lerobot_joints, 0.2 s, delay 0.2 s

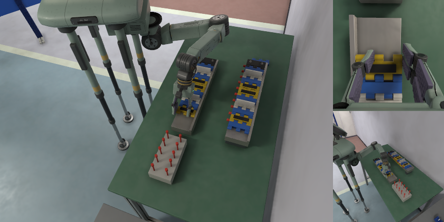R joints 0 99 74 121 79 77 -14, 380 -437 60, -13 -36 -93, -94 34 0, 53. Torso joints 587. Base. Camera 418 -1124 1035, -9 58 -81, 100 3 -9
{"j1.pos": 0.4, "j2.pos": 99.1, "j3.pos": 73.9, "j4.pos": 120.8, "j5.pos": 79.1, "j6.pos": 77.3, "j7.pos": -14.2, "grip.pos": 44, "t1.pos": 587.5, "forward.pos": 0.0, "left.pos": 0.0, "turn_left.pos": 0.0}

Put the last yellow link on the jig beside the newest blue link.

{"j1.pos": 0.4, "j2.pos": 99.0, "j3.pos": 73.9, "j4.pos": 120.7, "j5.pos": 79.0, "j6.pos": 77.4, "j7.pos": -13.8, "grip.pos": 56, "t1.pos": 587.4, "forward.pos": -0.2, "left.pos": -0.1, "turn_left.pos": 0.0}
